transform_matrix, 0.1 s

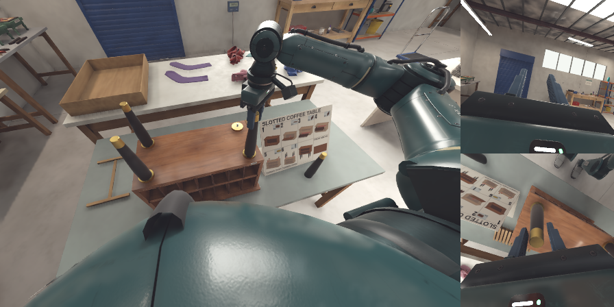R 443 -205 426, 0 0 -100, -63 78 0, 38. L 521 260 782, 89 -9 46, -10 -100 0, 42. Base. Head -17 52. Camera 101 -22 747, 59 -18 -79, -29 -96 0
right matrix: -0.780 -0.625 0.001 0.443 -0.625 0.780 -0.004 -0.205 0.002 -0.004 -1.000 0.426; gripper: 0.038
left matrix: -0.453 -0.096 0.886 0.521 0.041 -0.995 -0.087 0.260 0.890 -0.003 0.455 0.782; gripper: 0.042
base: 0.000 0.000 0.000
head: -0.296 0.909

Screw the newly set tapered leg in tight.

right matrix: -0.717 -0.697 0.002 0.443 -0.697 0.717 -0.004 -0.205 0.002 -0.004 -1.000 0.426
head: -0.297 0.908
